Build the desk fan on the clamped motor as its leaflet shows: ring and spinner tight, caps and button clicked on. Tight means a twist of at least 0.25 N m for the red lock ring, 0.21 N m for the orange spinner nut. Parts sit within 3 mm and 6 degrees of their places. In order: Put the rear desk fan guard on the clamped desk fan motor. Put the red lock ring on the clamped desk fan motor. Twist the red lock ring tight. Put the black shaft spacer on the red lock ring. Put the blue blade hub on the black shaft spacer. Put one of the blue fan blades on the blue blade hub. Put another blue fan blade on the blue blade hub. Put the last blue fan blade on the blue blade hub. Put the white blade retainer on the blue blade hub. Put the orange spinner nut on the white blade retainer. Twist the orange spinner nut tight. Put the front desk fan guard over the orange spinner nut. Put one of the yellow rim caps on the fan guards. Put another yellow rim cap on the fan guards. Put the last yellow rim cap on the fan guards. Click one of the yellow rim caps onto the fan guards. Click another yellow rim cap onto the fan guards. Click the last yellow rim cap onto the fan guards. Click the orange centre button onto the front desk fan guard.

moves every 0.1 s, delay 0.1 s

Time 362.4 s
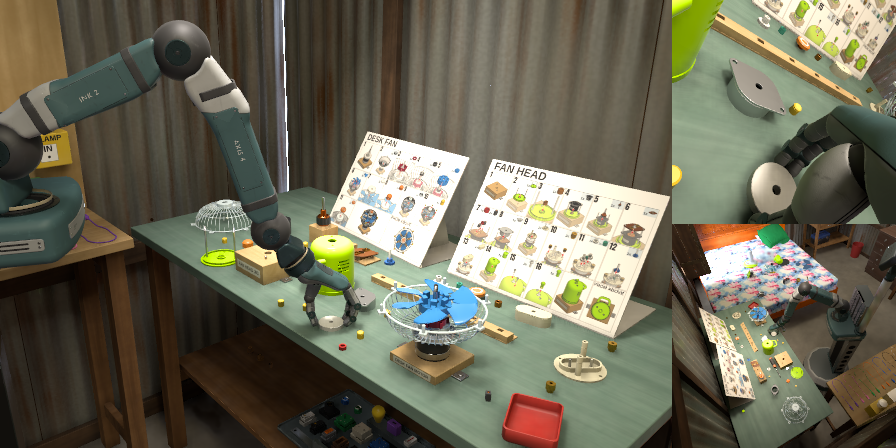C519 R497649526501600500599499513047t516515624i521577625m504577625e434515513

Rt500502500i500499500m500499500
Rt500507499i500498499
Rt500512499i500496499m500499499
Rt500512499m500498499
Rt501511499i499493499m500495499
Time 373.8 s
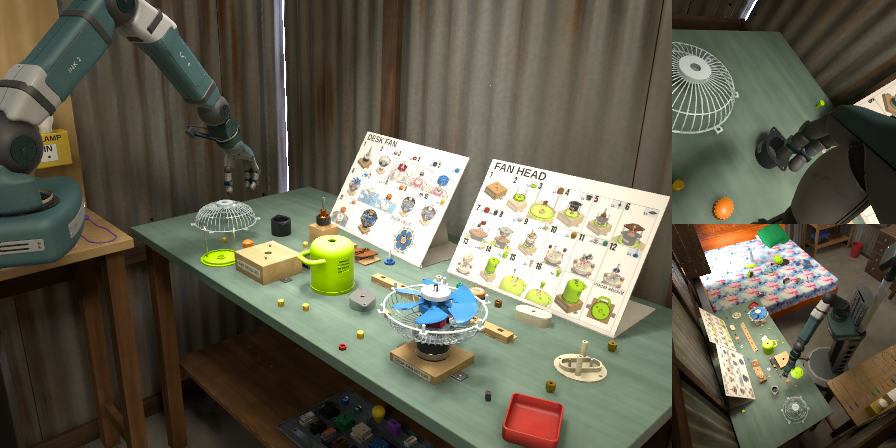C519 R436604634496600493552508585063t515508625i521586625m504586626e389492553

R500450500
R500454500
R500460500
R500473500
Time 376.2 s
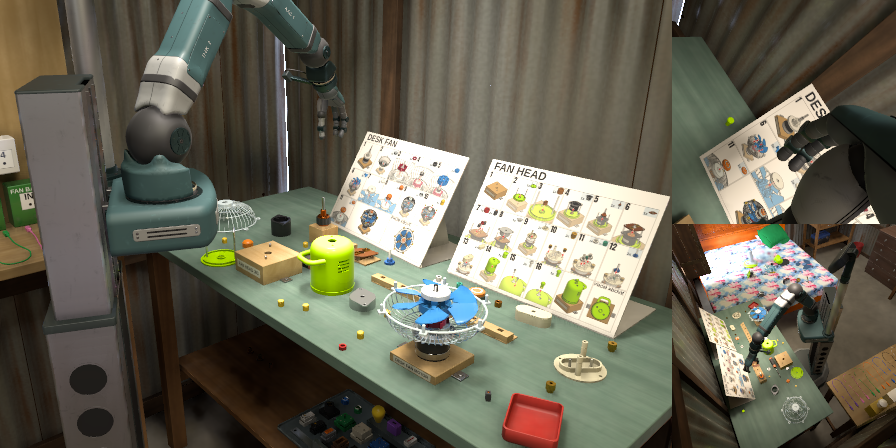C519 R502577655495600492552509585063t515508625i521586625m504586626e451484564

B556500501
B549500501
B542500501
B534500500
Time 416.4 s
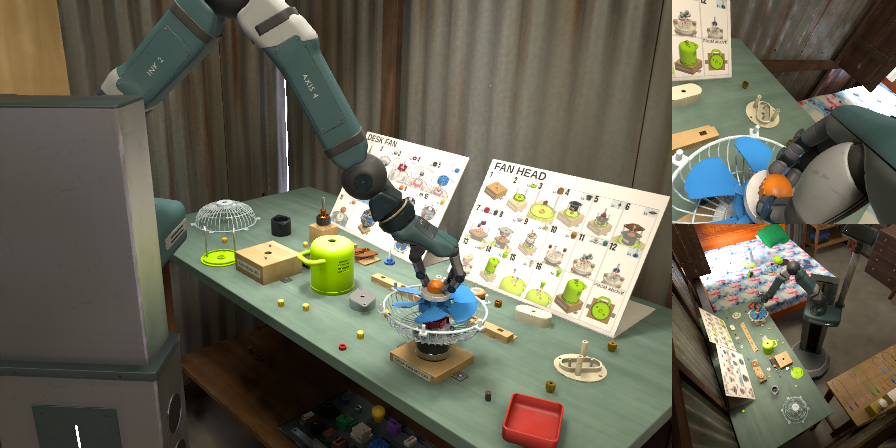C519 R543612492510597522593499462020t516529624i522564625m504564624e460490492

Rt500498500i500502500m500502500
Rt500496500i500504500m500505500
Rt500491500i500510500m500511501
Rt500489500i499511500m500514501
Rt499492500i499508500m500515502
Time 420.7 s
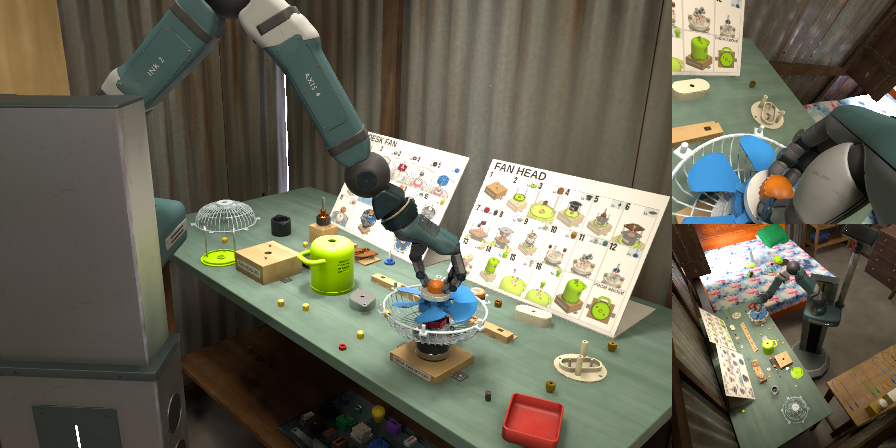C519 R544612492508598520594499465019t515529623i522563625m504564624e460490492

Rt502517495i499491497
Rt502519494
hold
Rt501517495i499492497m500493498
Rt500506498i500497499m500497499
Rt500499500i500501500m500501500
Rt500497500i500503500m500503500
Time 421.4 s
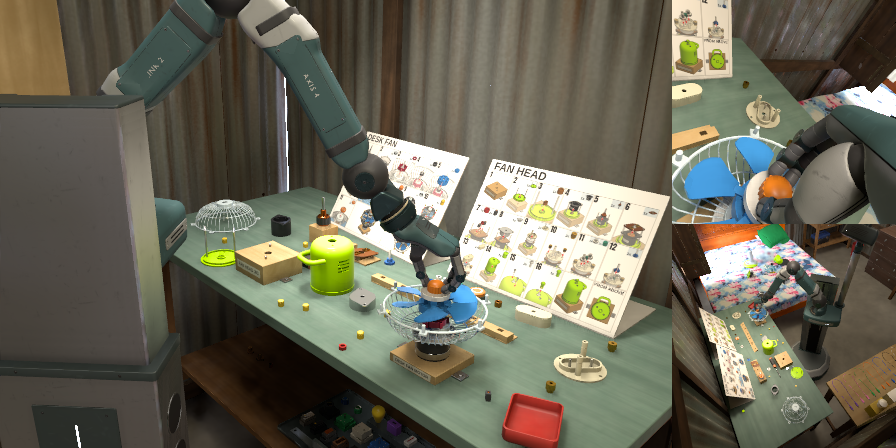C519 R544612492509597522593500463021t515528624i522563625m505564624e460490492

Rt500495500i500505500m500505500
Rt500489500i500512500m500513501
R500501500500500500500t500491500i499513500m499514501
Ri499508500m499514501
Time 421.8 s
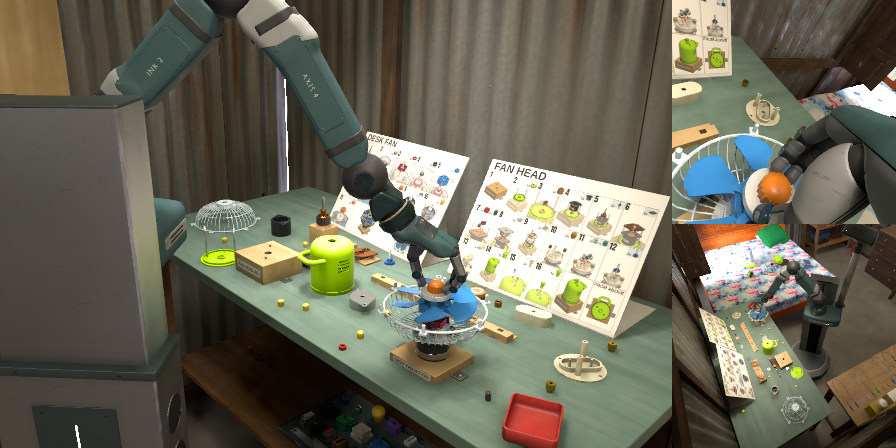C519 R543612491509597522593500463040t515519624i521575625m505573624e460490491

R500501501t500498500i500502500m499509501
Ri500499500m500500501
Rm500496500
R500499501497495501500
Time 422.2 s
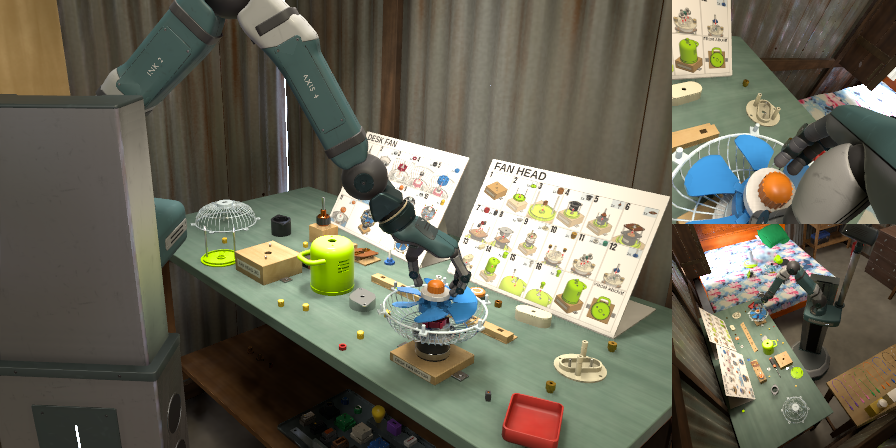C519 R543612491509597522593500463046t515517624i521577625m504579625e460490492

R501500501492489502500
R501500503485480503500m500499500
R500500504480472503500
R500500505477468501500
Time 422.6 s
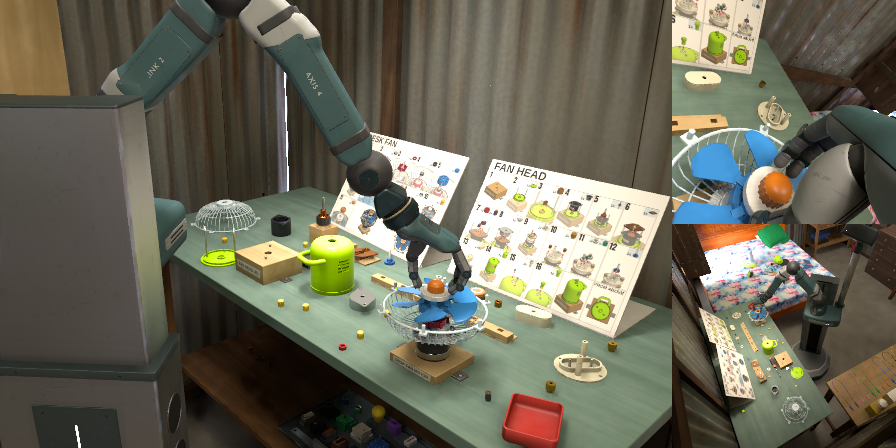C519 R543613492501600503600499491045t515517624i521577625m504577625e460490493

R499501505477468499500
R498501504481474498500
R498500502487483498500
R499500501494492499500
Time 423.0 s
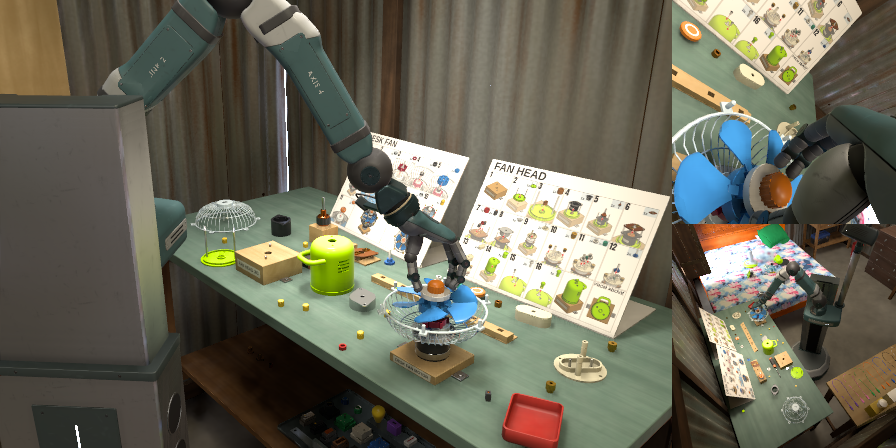C519 R543613492507597476596500529045t515517624i521577625m504577625e460490494

R500500501498498500500
hold
R500500500500500500500
Rt500504500i500496500m500496500
hold
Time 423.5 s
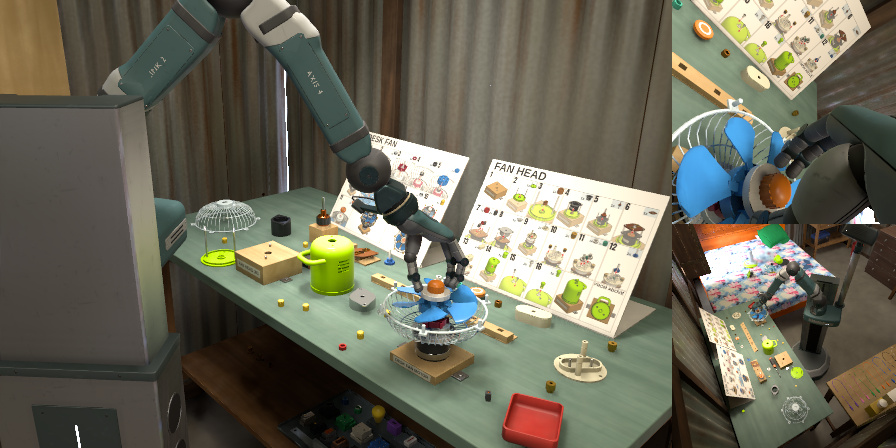C519 R543613492508596474595500531045t515517624i521576625m504576625e460490495

Rt500504500i500495500m500496500
Rt500503500i500496500m500496500
Rt500503500i500496500m500496500
Rt500503500i500495500m500496500
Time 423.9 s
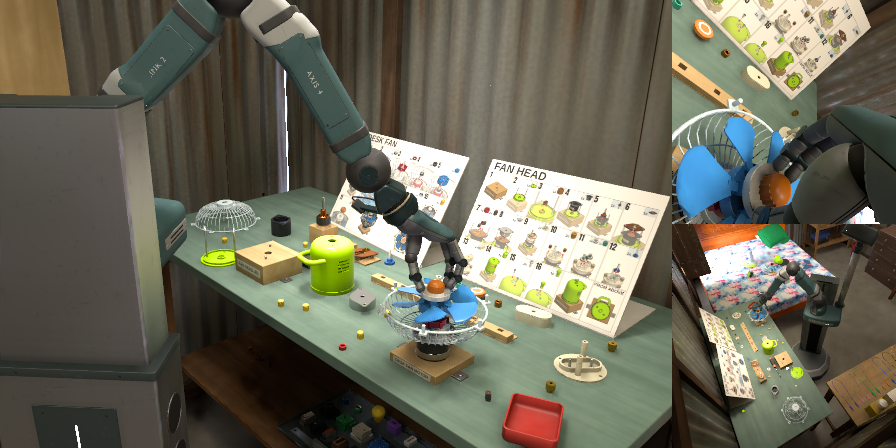C519 R543613492508596474595500531035t516521624i521571625m504571625e460490495

Rt500503500m500496500
Rt500503500i500501500m500496500
Rt499503500i500501500m500496500
Rt499498500m500496500
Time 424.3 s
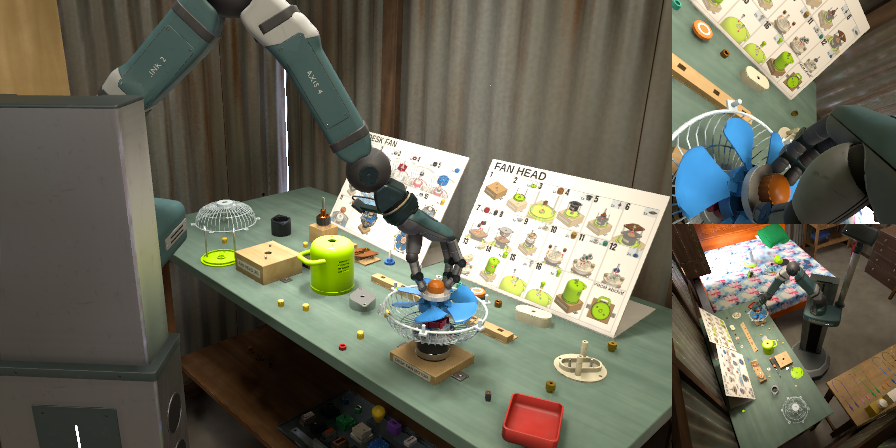C519 R543613492508596474595500531029t516525624i521570625m504566625e460490495

Rt500504499i500495499m500499499
Rt501517496i500487497m500495498
Rt503529490i500480494m500491496
Rt503525492
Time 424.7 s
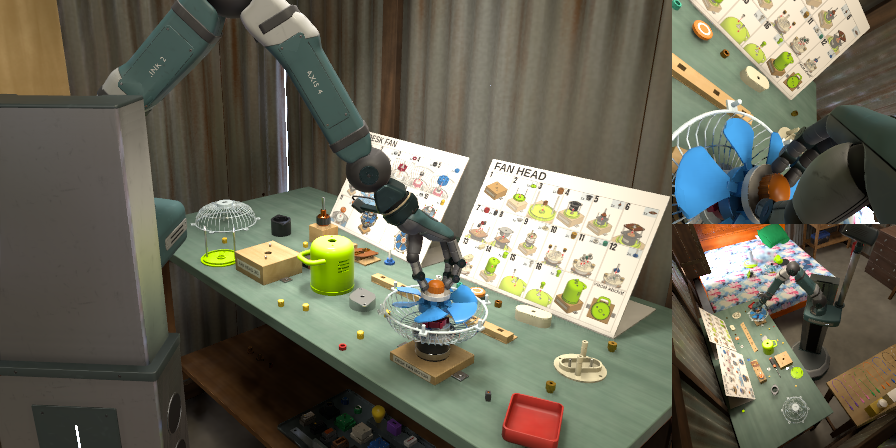C519 R543612492508596475595500531022t516530623i521569625m504565625e460490495

Rt502525491i499479494m501491497
R500501499502503501500i499478493
R500501499505506502500t502526490m501490497
R500500498508511502500t502527489i499478492m500490496
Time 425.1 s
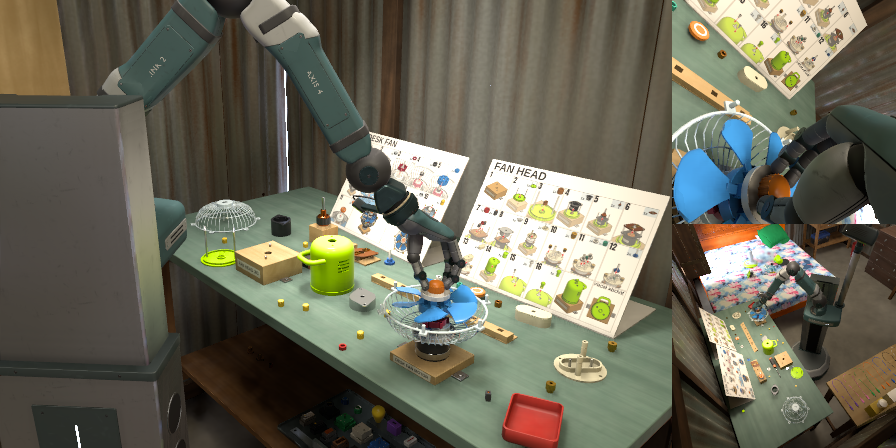C519 R543612492507597478596499527021t515530624i521568625m504564625e460490494

R500500497512516503500t503529488i499478492
R501501496514519503500
R501500495514520502500t504530487i499484494m501485494
R501500495514520500500
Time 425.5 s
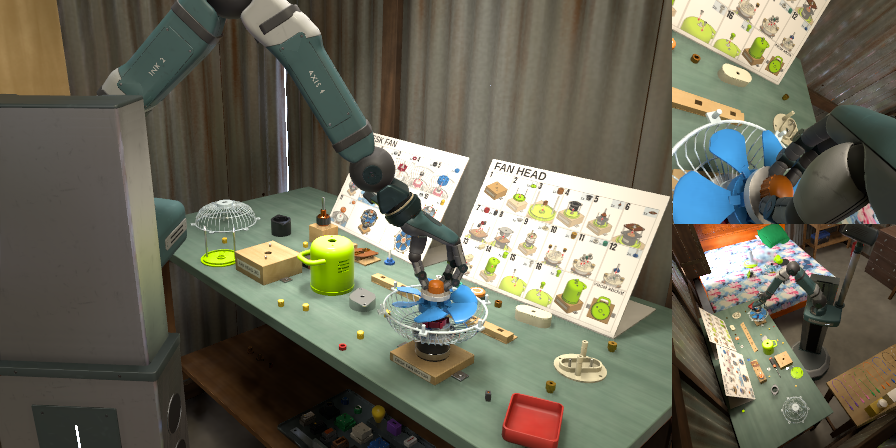C519 R543613493501600496600499501017t514531623i522561624m504565625e460490493

R500500495514520499500
R499500495514520498500
R499500495514520498500t507531487
R499500496511515498500
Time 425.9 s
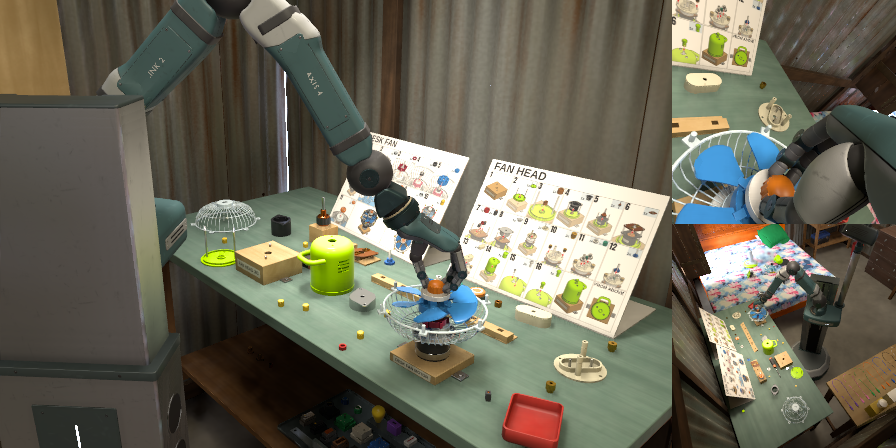C519 R543612492505599516596500472017t515531623i521562624m504565624e460490492

R498500497508510498500
R498500498504506499500t504532486i499484494m501487496
R498500498502503500500
hold
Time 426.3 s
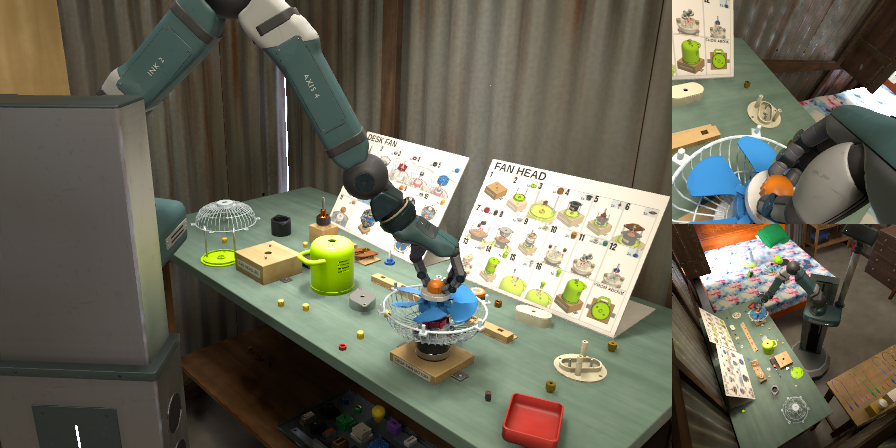C519 R544612492509597521593500463017t516531624i522562625m505564623e460490492

hold
R499500499t502526490i498487495m500490498
Rt501510497i499495498m500496499
Rt500499500i500501500m500501500
Rt500497500i500503500m500503500
Rt500496500i500504500m500505501
Rt499488500i500512500m500514502
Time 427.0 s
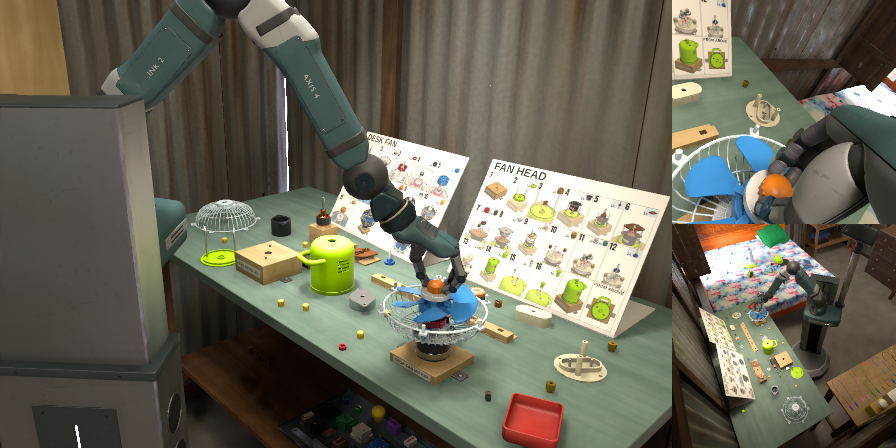C519 R543612491509597522593500462023t517527624i522565625m505566623e460490491

Rt498488500i499513500m499516502
Rt499492500i499509500m499516501
Rt499498500i499502500m499508500
Rm500497500
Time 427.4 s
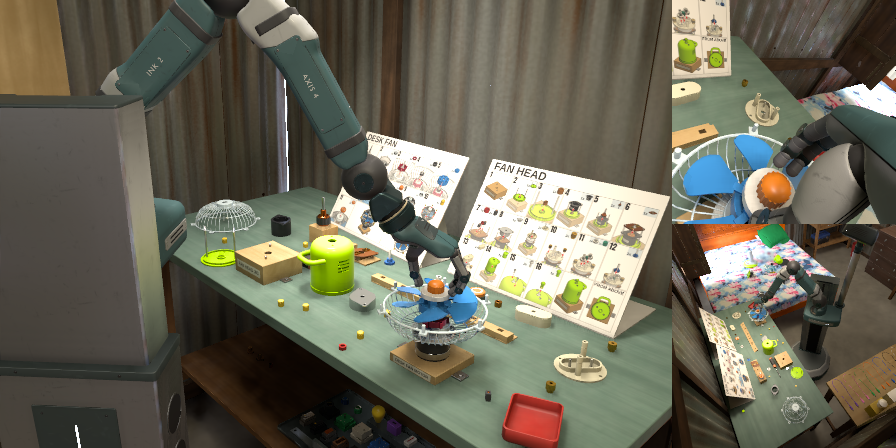C519 R543613491509597522593500462048t515516624i521577625m504582625e460490491

R500500501499499500500m500493500
R500500501496495501500
R500500501492490502500
R501499503486480503500
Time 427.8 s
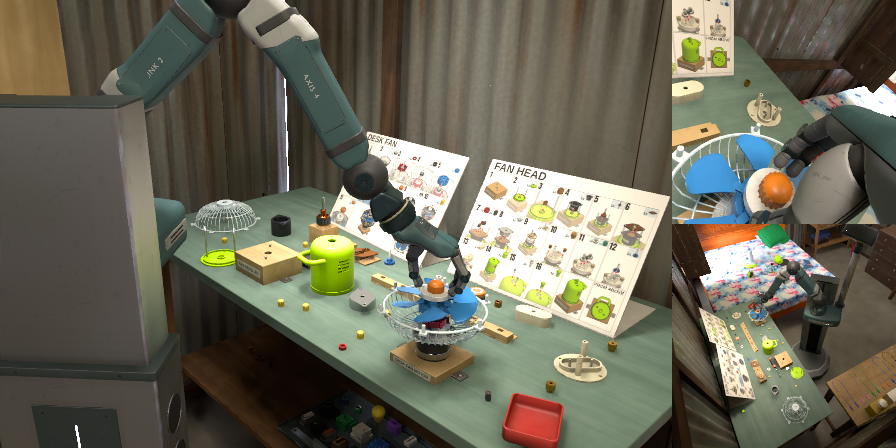C519 R543613491507598518595500467045t515517624i521576625m504577625e460490492

R501499504480472503500
R500500505477468501500
R498501505477468499500
R498501503481475498500
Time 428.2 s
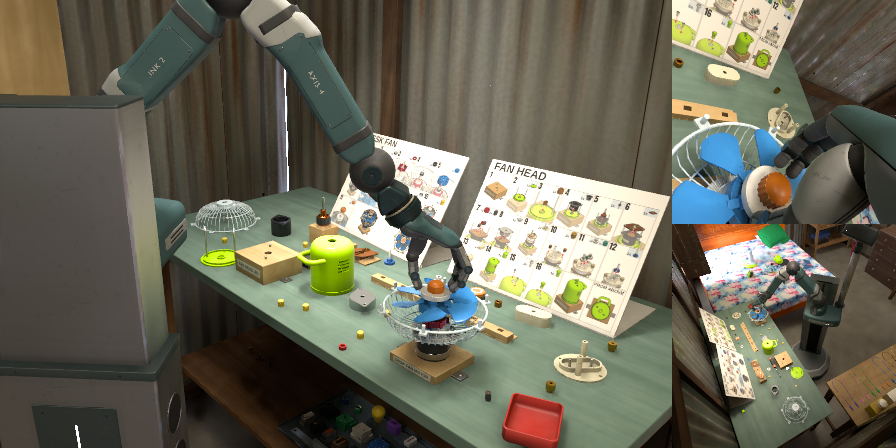C519 R543613492502599490600499509044t515517624i521576625m504576625e460490494

R498501502487483498500
R499500502494491499500
R500500501
R500500500500500500500
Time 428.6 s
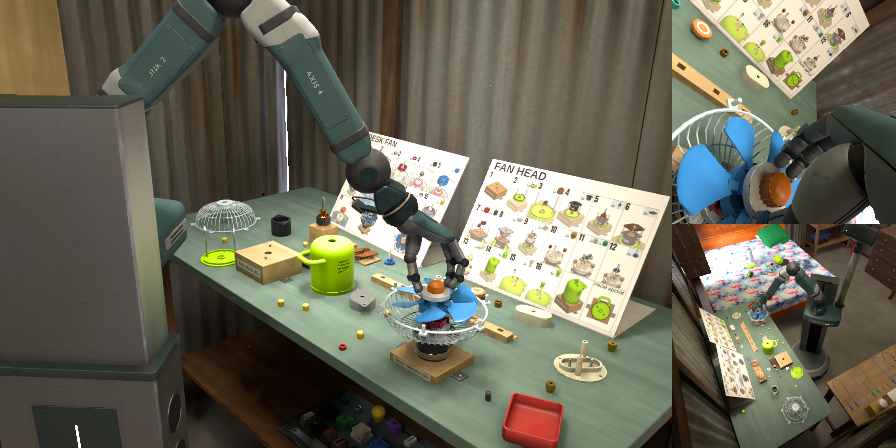C519 R543613492508596474595500531044t515517624i521576625m504576625e460490495

hold
Rt500504500i500496500m500496500
hold
Rt500504500i500496500m500496500
Rt500504500i500496500m500496500
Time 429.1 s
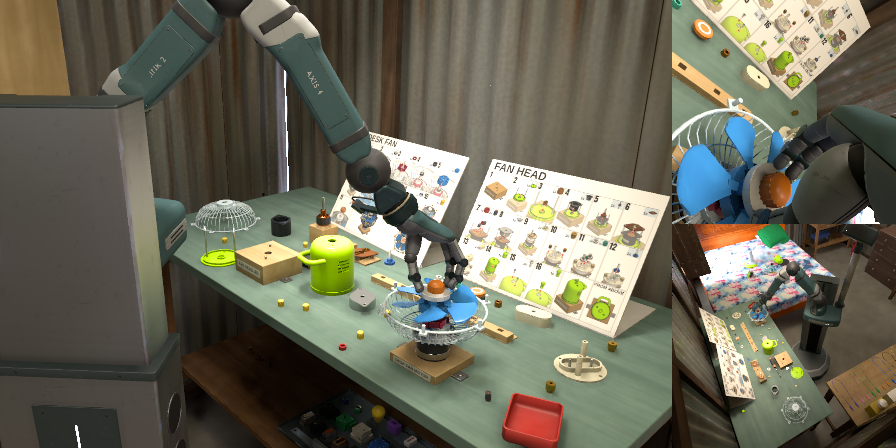C519 R543613492508596475595500531038t515520624i521573625m504573625e460490495

Ri500496500m500496500
R500500500t500503500i500496500m500496500
Rt500504500i500496500m500496500
Ri500501500m500496500
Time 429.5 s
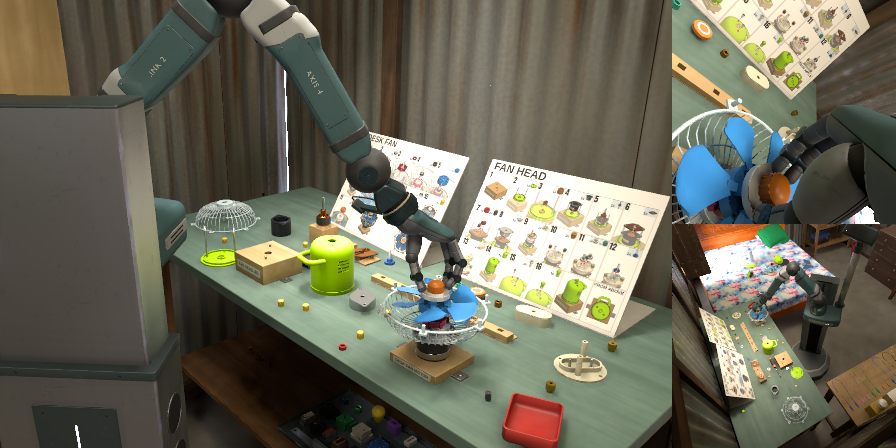C519 R543613492508596475595500531031t515523624i521570625m504568625e460490495

Rt500504500i500501500m500496500
Rt500499500m500499500
Rt501510498i500492499m500497499
Rt502523493i499484496m500493497
Rt504534486i499477492m501489495
R500501499502503501500i499477492m501490496
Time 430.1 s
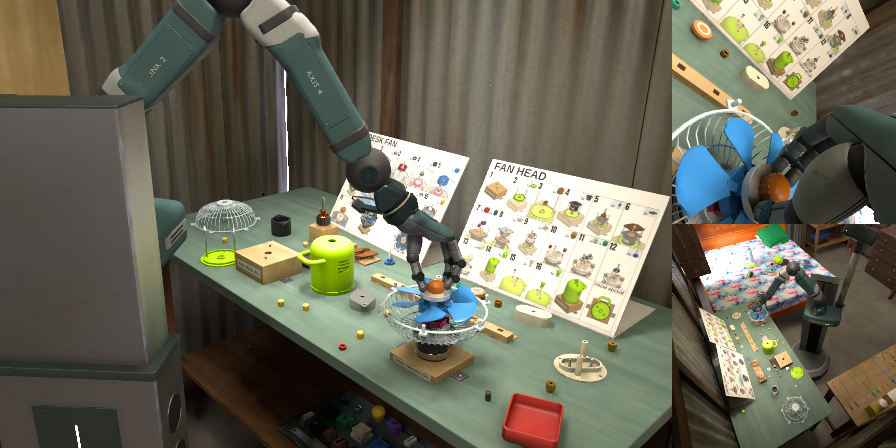C519 R543613492508596475595500531027t515525624i521570625m504565625e460490495

R501500499505506501500
R501500498508511502500
R501500497512516503500
R501500496514519502500t506532487
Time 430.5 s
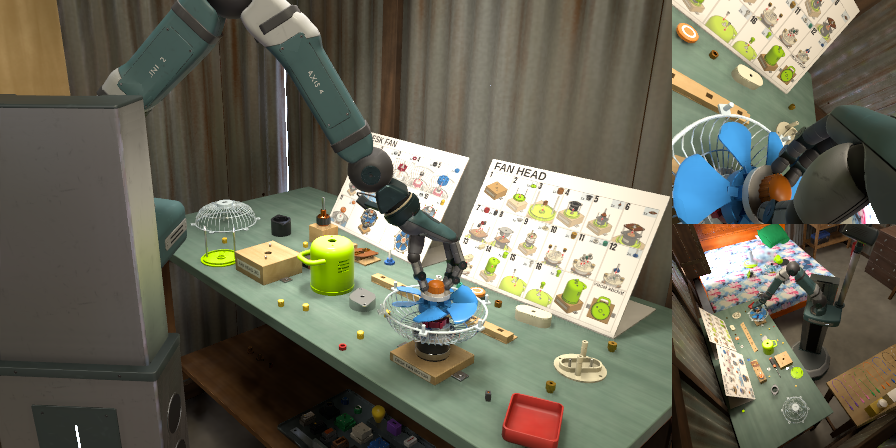C519 R543613492503599485599499516019t513530623i521563624m504565624e460490494

R501500496514520501500t506531487i500482494m500486495
R501499495514521501500
R501499495514520500500t509531487
R500500495514520498500i497485494
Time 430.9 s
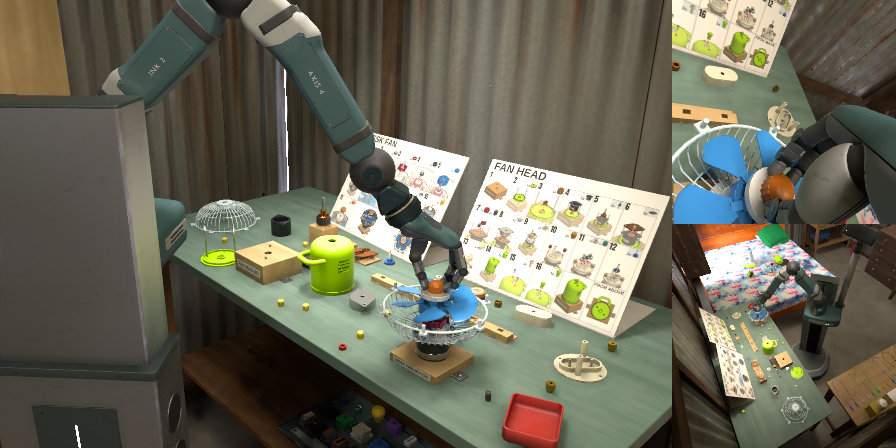C519 R543613492501600506599500486017t508531623i523561624m503565624e460490493

R499500495513519497500
R499500495511515498500t512532487
R499501496507510498500
R499501497504506499500
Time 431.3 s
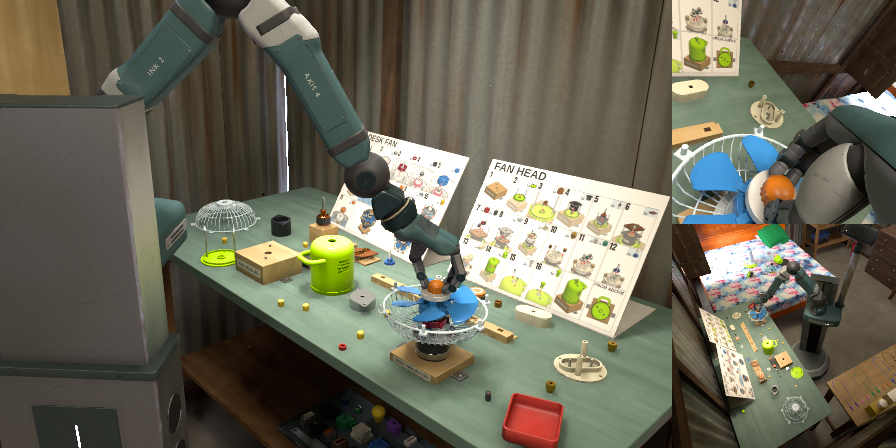C519 R544612492509597521594499465018t509530623i521562624m504564624e460490492

hold
Rt513533486i499483493m501488496
hold
Rt511527491i499486495m500491497
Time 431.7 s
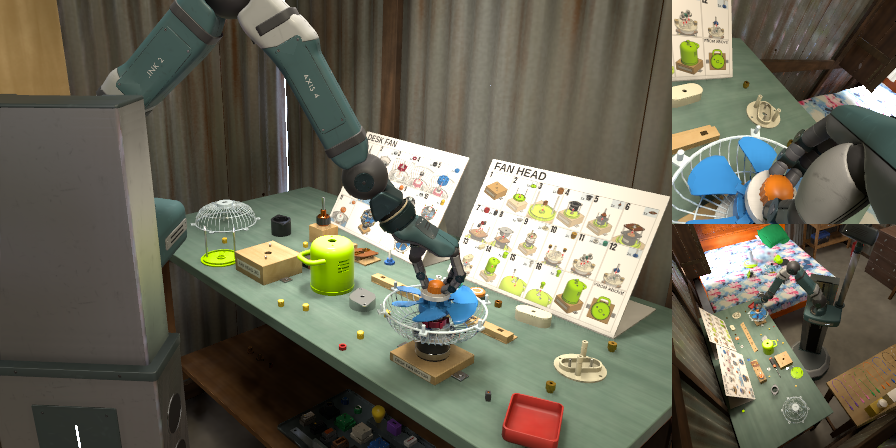C519 R544612492509597522593500463018t510530623i521562624m504564624e460490492

Rt503511497i500495498m500496499
Rt499499500i500501500m500501500
Rt499497500i500503500m500503500
Rt499496500i499504500m500505501
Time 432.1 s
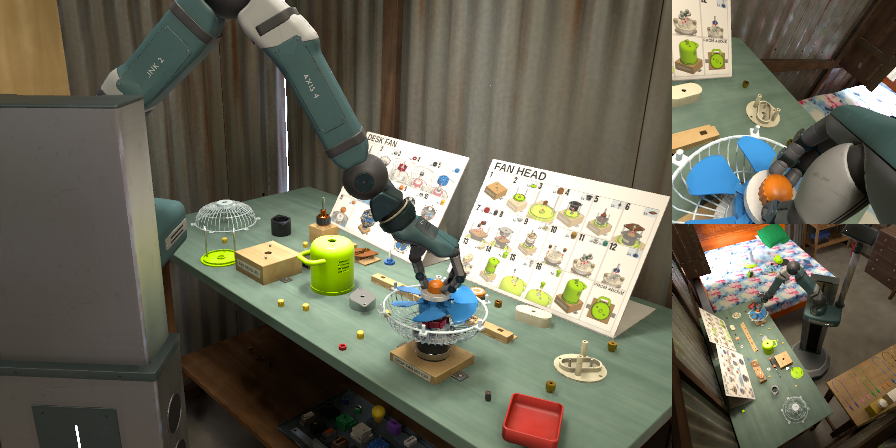C519 R543612491509597522593500462022t510527624i521565625m504565623e460490491

Rt502488500i500512500m500514501
Rt504487500i500513500m500516501
Rt505492501i500507501m500517502
Rt503498500m500507501
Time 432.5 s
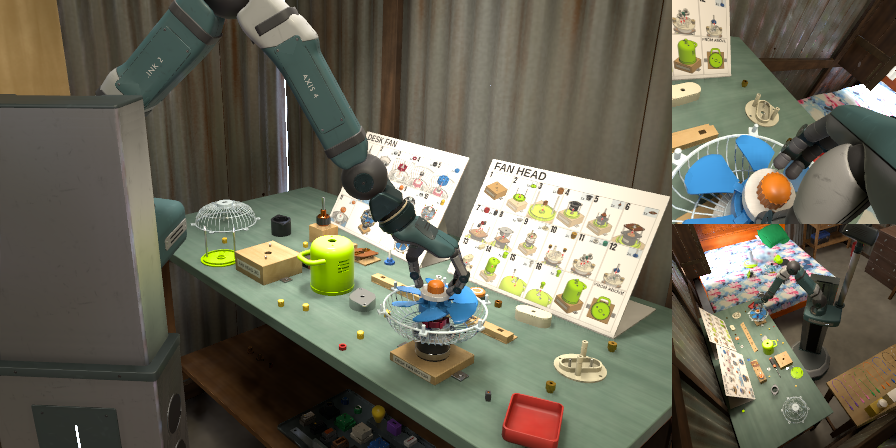C519 R543613491509597522593500462048t513516624i521577625m504580625e460490491

Rt502501501m500497501
R499499501499499500500t501502500m500494500
R500499501496495501500m500495500
R501500501492489502500
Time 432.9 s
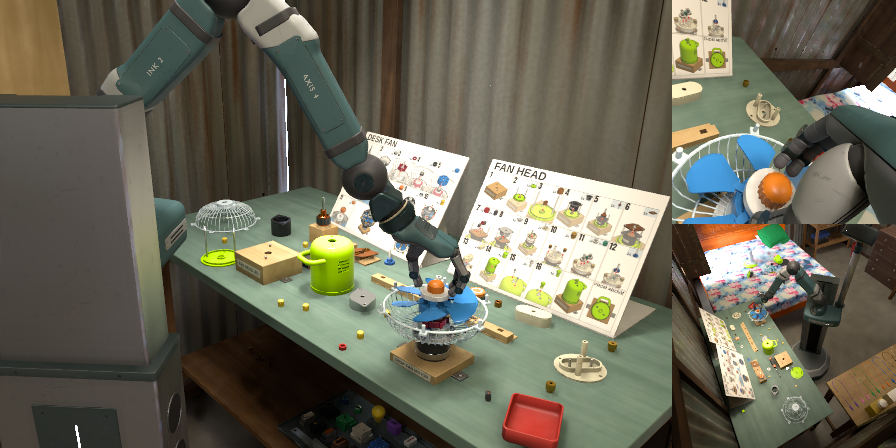C519 R543612491508598520594500465044t515517624i521576626m504577625e460490492

R501500503486480503500
R500500504480472503500
R499500505477468501500
R499501505477468499500
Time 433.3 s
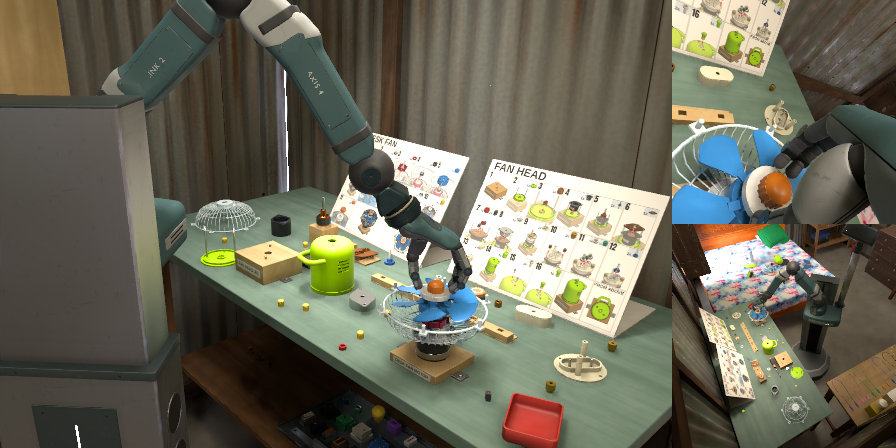C519 R543613492501600494600499503044t515518624i521576626m504577625e460490493

R499501504481474498500
R498501502487483498500
R499500501494492499500
hold
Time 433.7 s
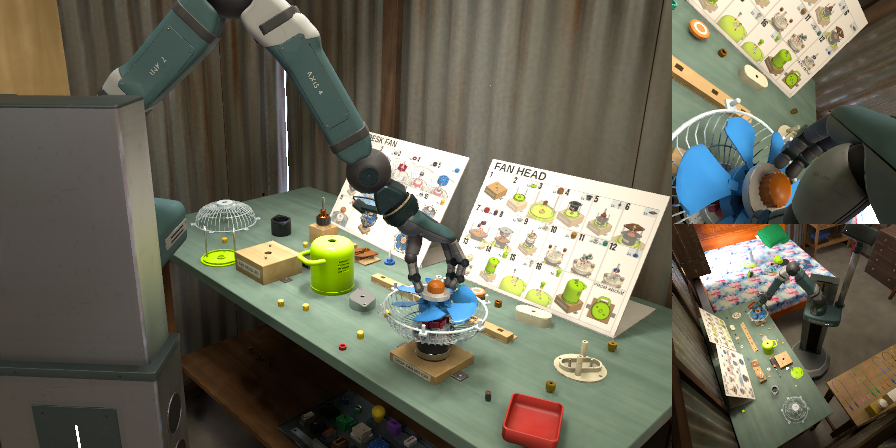C519 R543613492508596475595500531044t515518624i521576626m504577625e460490495

R500500500500500500500
R500500500
Rt500504500i500494500m500495500
hold
Rt500504500i500494500m500495500
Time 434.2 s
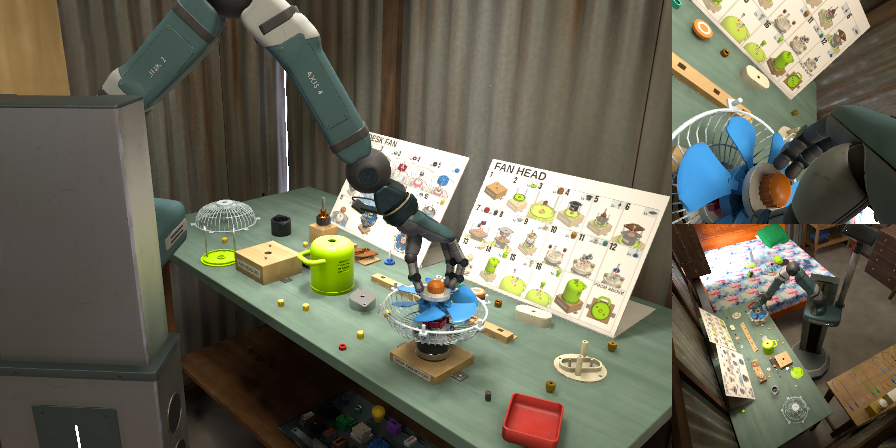C519 R543613492508596475595500531038t515520624i521573626m504573625e460490495

Rt500504500i500500499m500495500
Rm500495500
Rt500504500m500495500
Rt500504500i500501500m500495500
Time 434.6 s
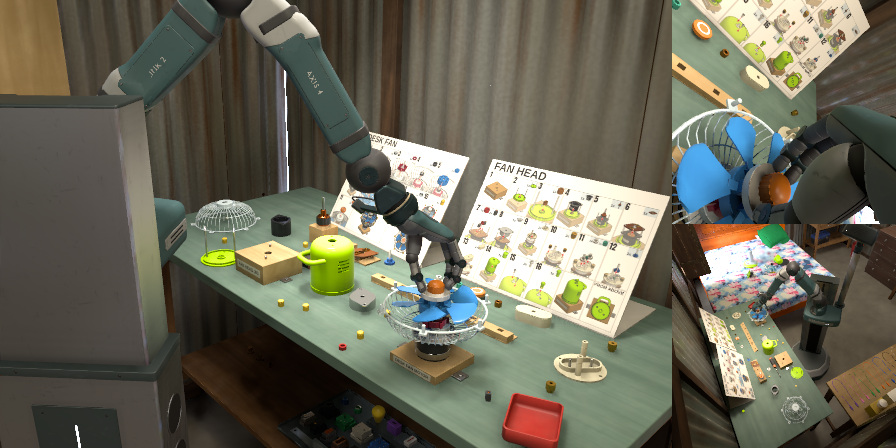C519 R543613492508596475595500531031t515524624i521572625m504567625e460490495

Rt500504500i500501500m500495500
Rt500504500m500500499
Rt501510497i500494499m500497498
Rt502522493i500486497m500492497
Rt504533486i500479494m500487495
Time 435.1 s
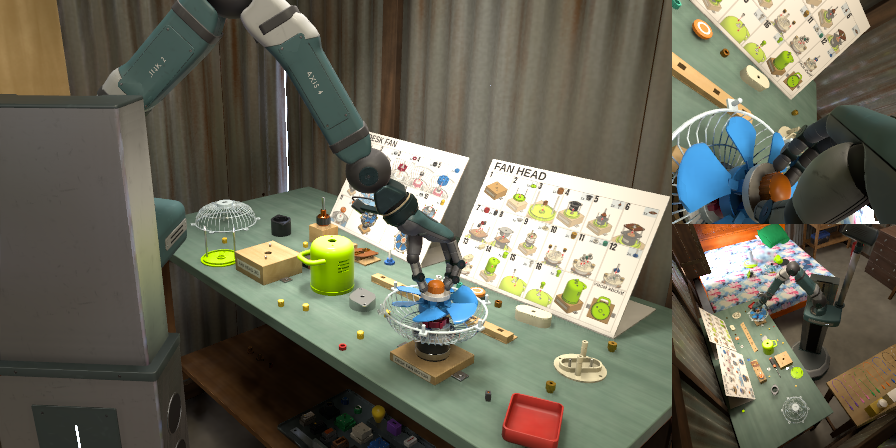C519 R543613492508596475595500531027t515526624i521571625m504566625e460490495

hold
R500500500502502500500
R501500500504506501500
R501499499509511502500
